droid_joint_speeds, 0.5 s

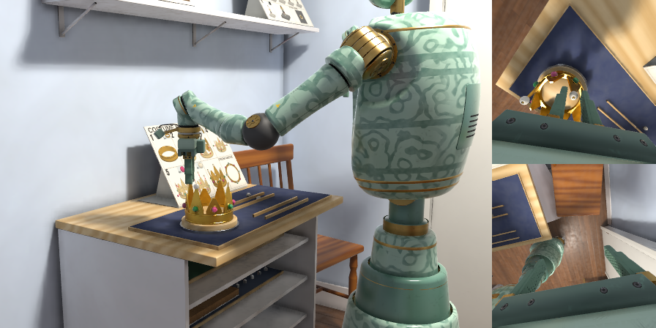R joints 49 86 -24 115 149 -140 82, 351 -448 370, 0 0 -100, 0 -100 0, 110. L joints 48 29 -28 75 89 -132 -85, 539 318 143, -1 0 -100, 50 -87 -1, 25. Torso joints 372. Base. Camera -399 1486 438, 53 -83 -17, -84 -54 0

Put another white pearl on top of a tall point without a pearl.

[0.00, 0.00, 0.00, -0.01, 0.00, 0.00, 0.00, 0.00, 0.05, -0.03, -0.02, 0.14, 0.15, -0.17, 0.13, 0.77, -0.001, 0.000, 0.000, 0.000]
